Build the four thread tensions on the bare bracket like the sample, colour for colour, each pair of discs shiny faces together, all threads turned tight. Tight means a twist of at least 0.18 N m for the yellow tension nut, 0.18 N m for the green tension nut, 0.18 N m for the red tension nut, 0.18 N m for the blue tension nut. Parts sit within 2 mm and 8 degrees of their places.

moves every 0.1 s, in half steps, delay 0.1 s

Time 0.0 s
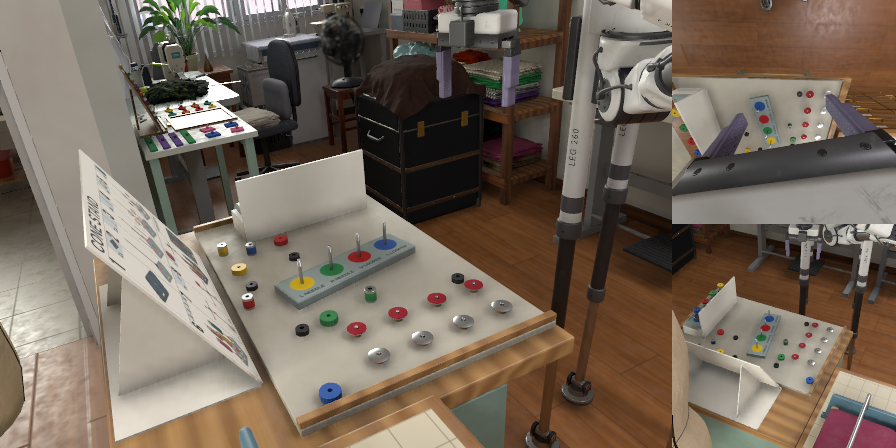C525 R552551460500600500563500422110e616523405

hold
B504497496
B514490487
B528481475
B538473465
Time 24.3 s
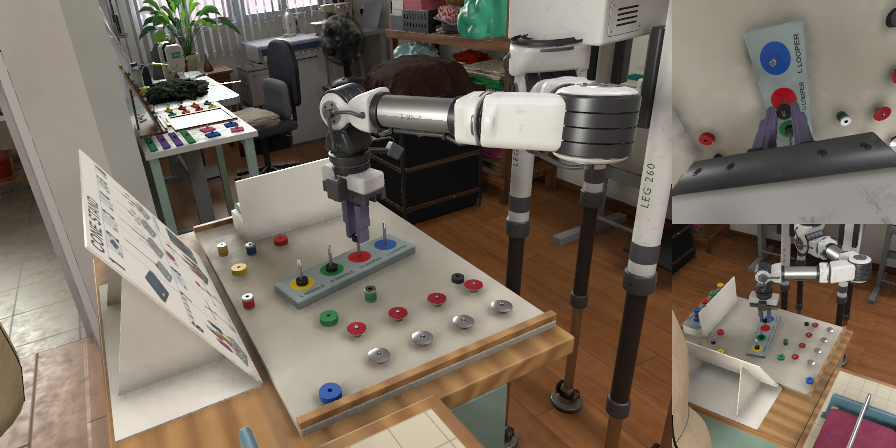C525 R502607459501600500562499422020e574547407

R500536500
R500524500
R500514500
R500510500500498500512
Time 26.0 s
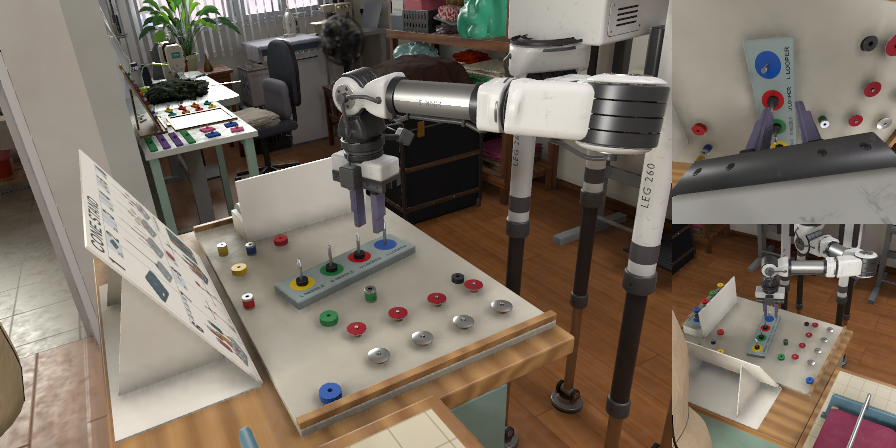C525 R508600456500600500572500431032e581544406

R563520465500464500500
R563524465500464500500
R563526465502464499500
R563526465502464499500
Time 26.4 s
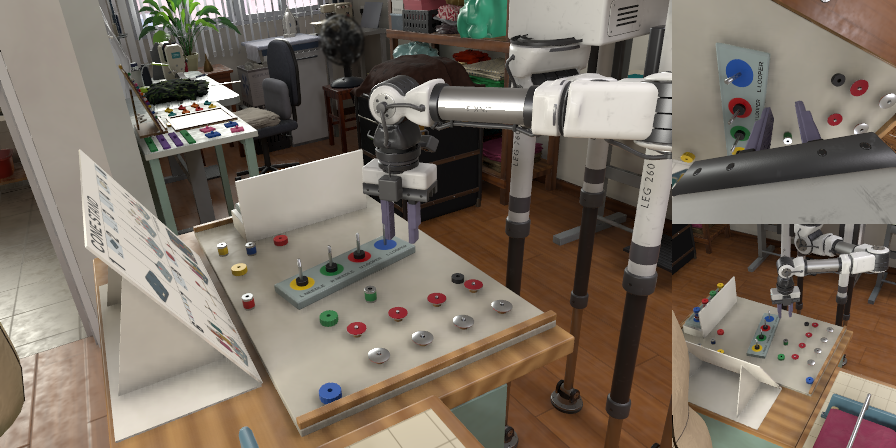C525 R522604449500600500588500453032e598545405

R563526465499464498500
R563524465499464498500
R558524468500466500500
R549526473500470500500
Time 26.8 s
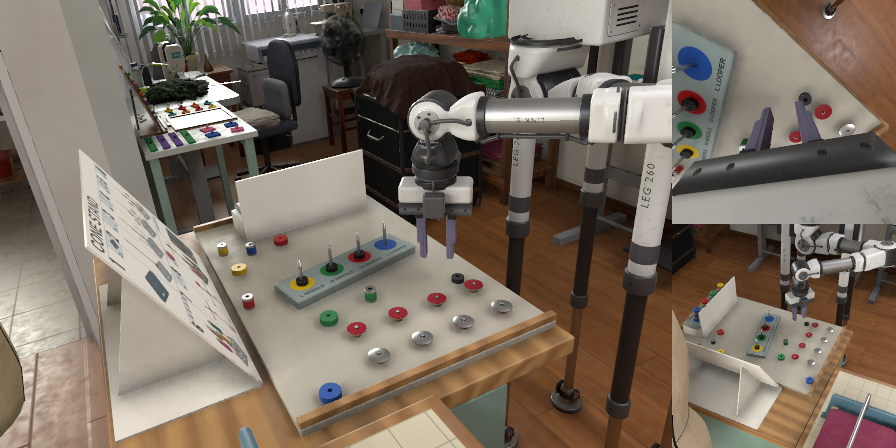C525 R535609442500600500597500477032e616548408

R533534482500480500500
R517538489500490500500
R507534496
R502524499
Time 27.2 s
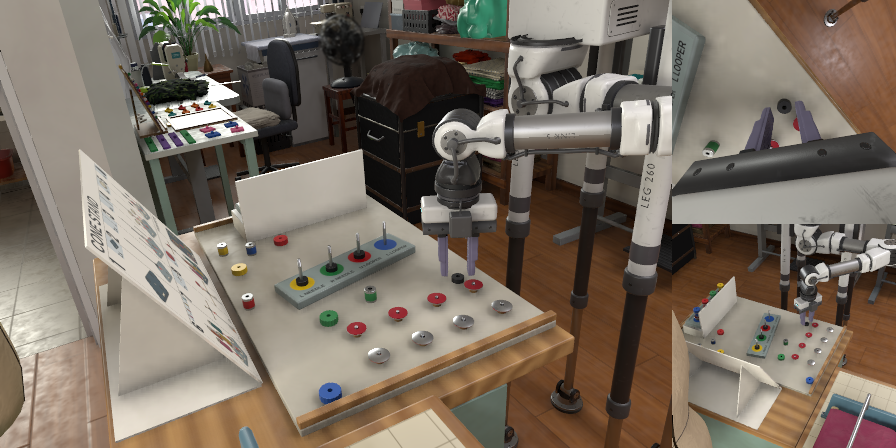C525 R541617438500600500599500490032e627551411

R500512500
hold
hold
R498500501500500500468
hold
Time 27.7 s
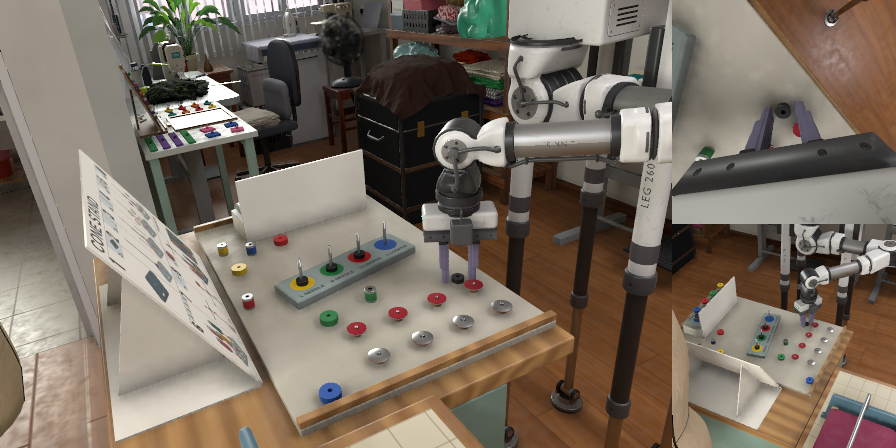C525 R541619438500600500599500490032e627553411

hold
hold
hold
hold
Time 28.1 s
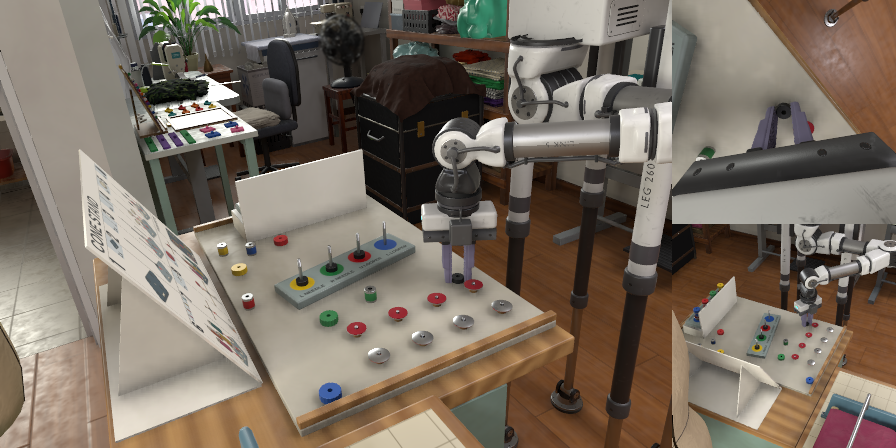C525 R541619438500600500599500490020e626553411

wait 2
R498490501
R494480506
R479470525
R462464543500498500500
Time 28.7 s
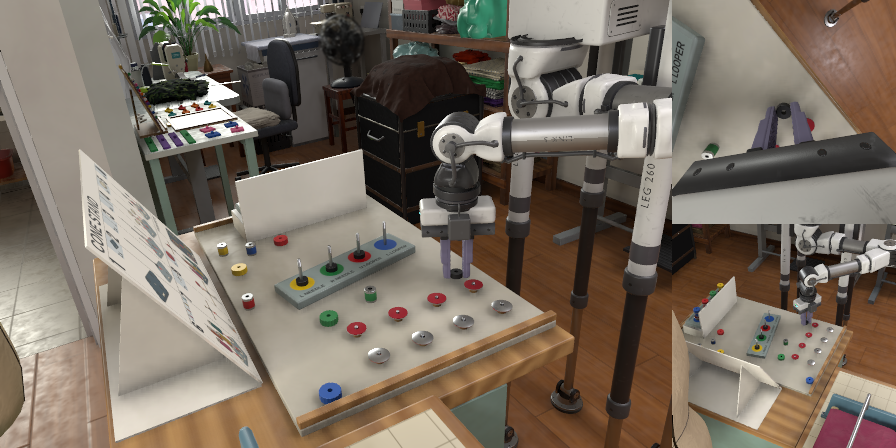C525 R540616439500600500600500490020e626551410

R448460558
R442458566
R438456570500498500500
R438458570
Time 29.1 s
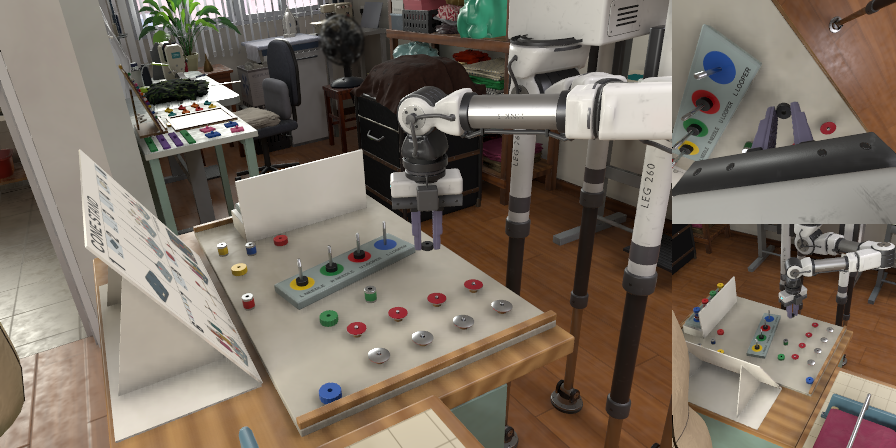C525 R529607452500600500600500491020e609546406

R441460567
R447464561
R458476548502498499500
R471492534
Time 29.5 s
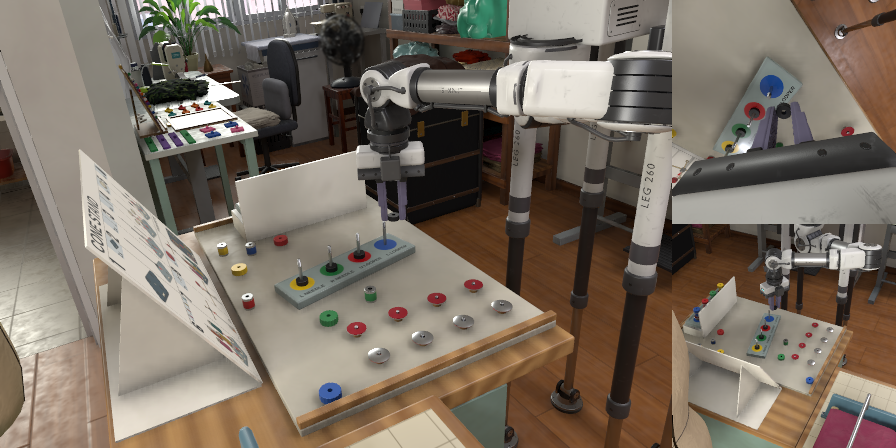C525 R517599465501600500600499492020e587539407

R484508516
R496516505
R500512500
hold
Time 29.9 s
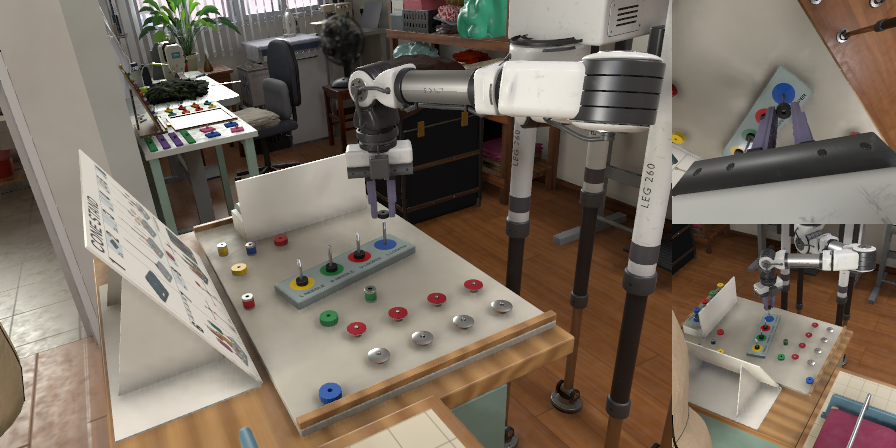C525 R514601468501600500600499493020e580538408

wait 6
R500504500
R500510500
R498514501
R498514501
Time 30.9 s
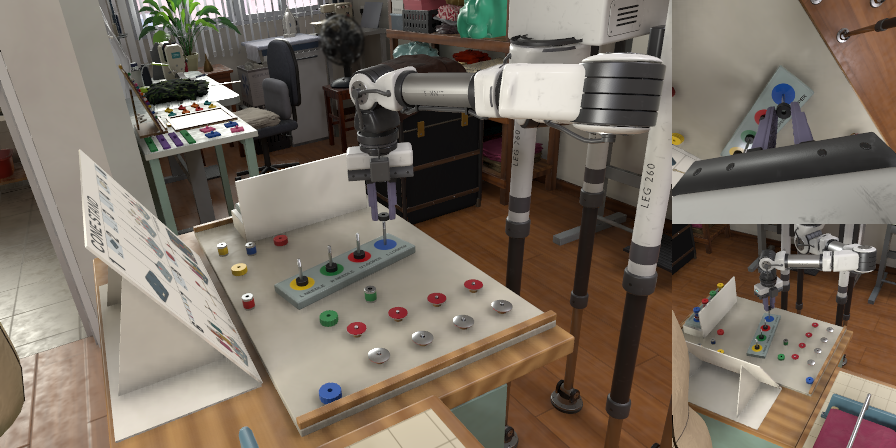C525 R514602468501600500600499493020e580539407

R500510500
hold
hold
hold
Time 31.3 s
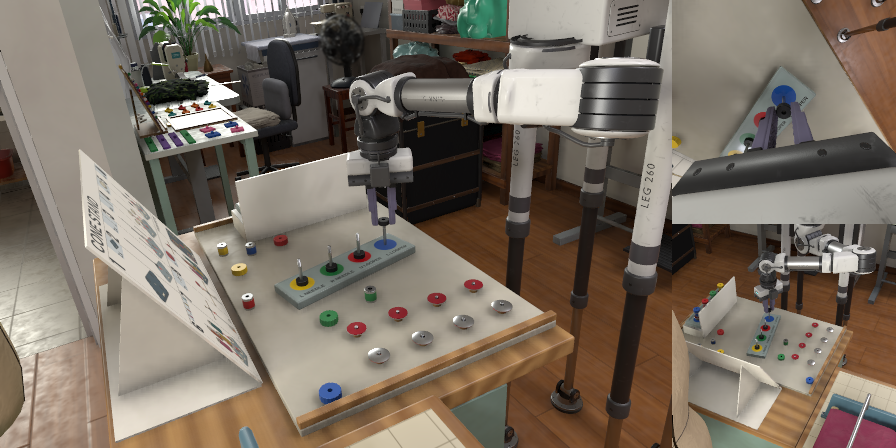C525 R514604468501600500600499493020e579540407

R500510500
R500522500
R500536500
R500542500
R500536500
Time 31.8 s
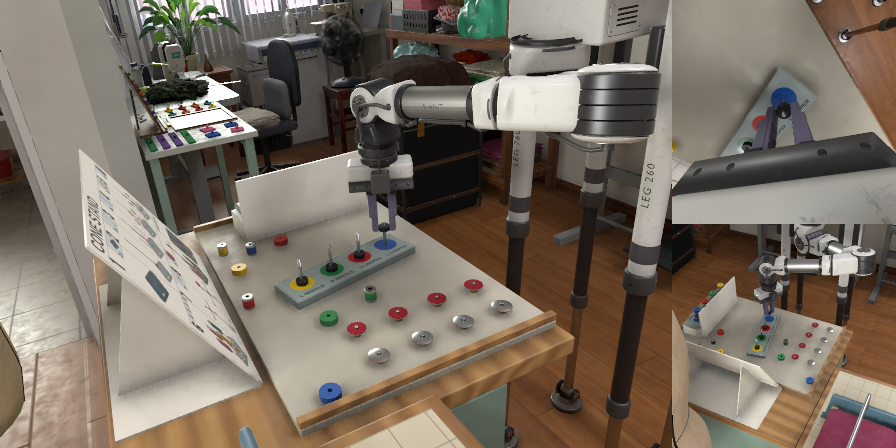C525 R514608468501600500600499493020e579542407

R500524500
R500514500
R500510500498500501512
hold
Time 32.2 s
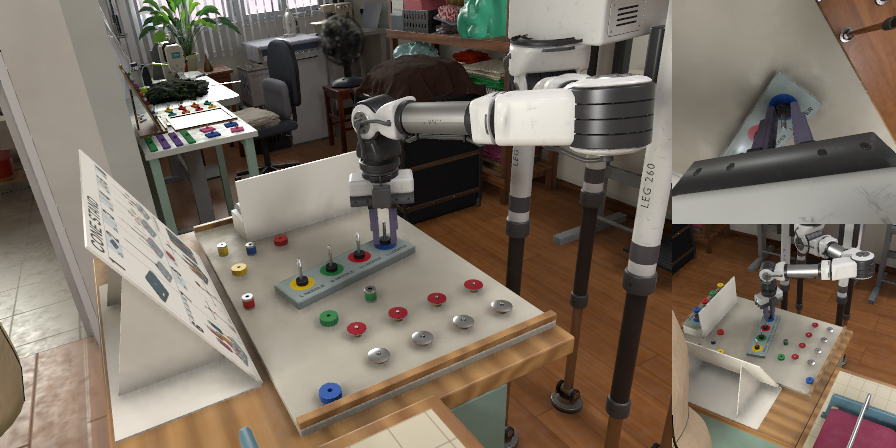C525 R514614468501600500600499492020e578545406

R500502500500500500500
hold
hold
hold
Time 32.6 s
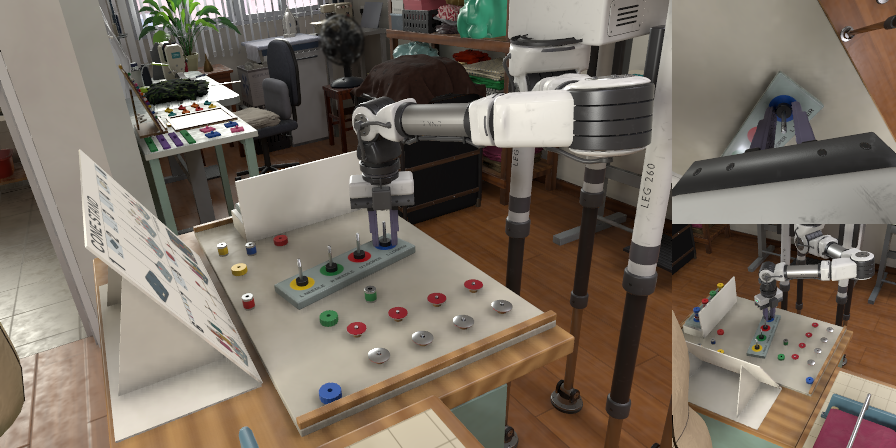C525 R514615468501600500600499492031e578545406

hold
hold
R499490498
R502480495
R508478477
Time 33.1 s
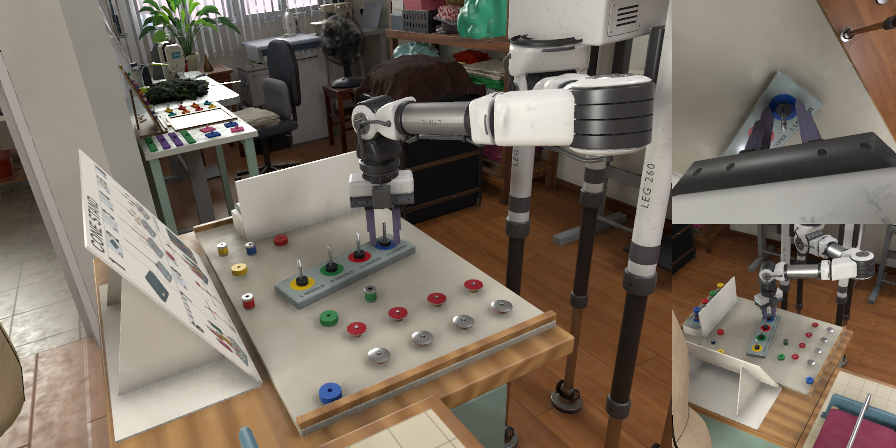C525 R514614468501600500600499492032e578545406

R515482457500500500509
R524490432e577510490
R532494412
R536496403
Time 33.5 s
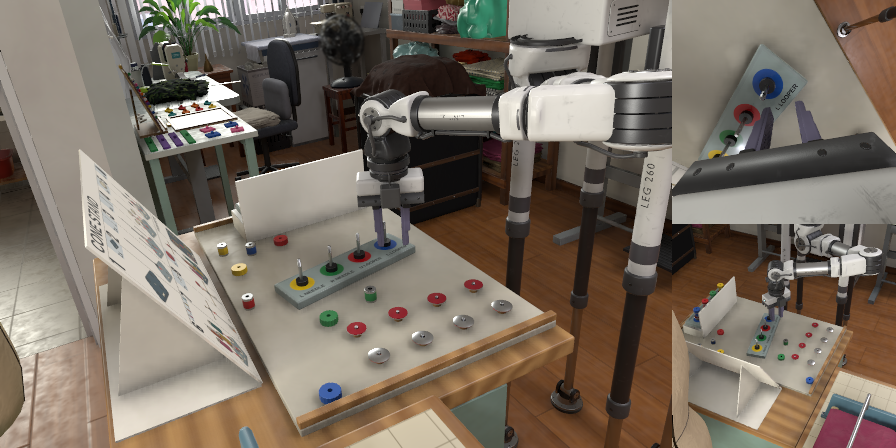C525 R518610457501600500600499493032e588544405

R535494401
R535496401
R535496401
R537496400500498500500
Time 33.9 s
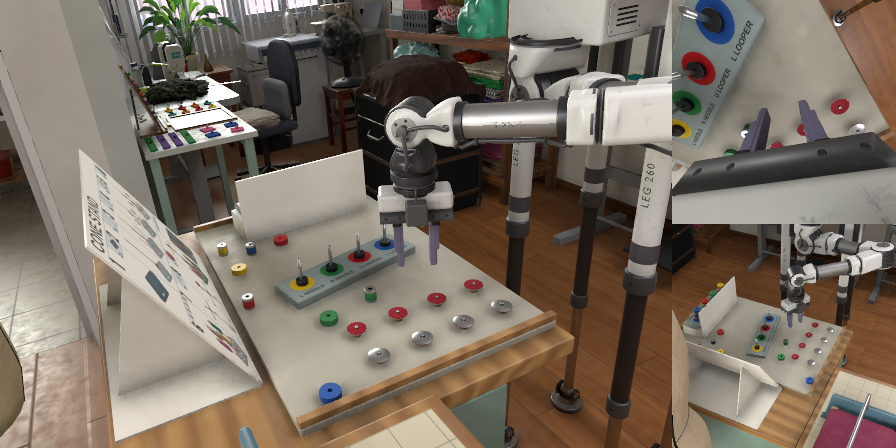C525 R526609436501600500600499492041e608546406

R536494403
R535496406
R532498412
R524506432
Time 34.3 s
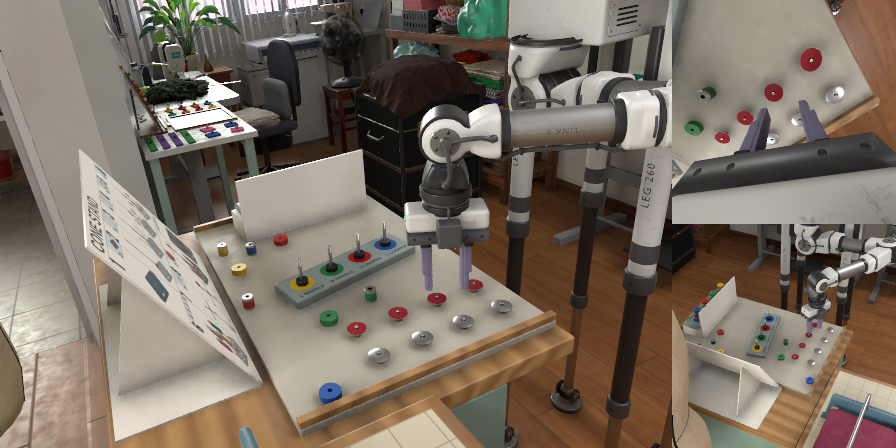C525 R534608416500600501600500493041e622547410

R518512454
R508518477
R502520492
R500514500
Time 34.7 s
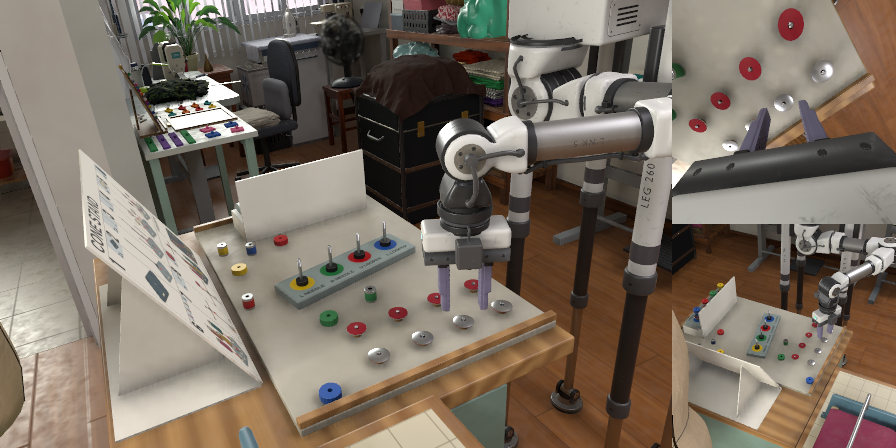C525 R537612408501600501600500493041e626550411

hold
hold
R500514500
R500528500
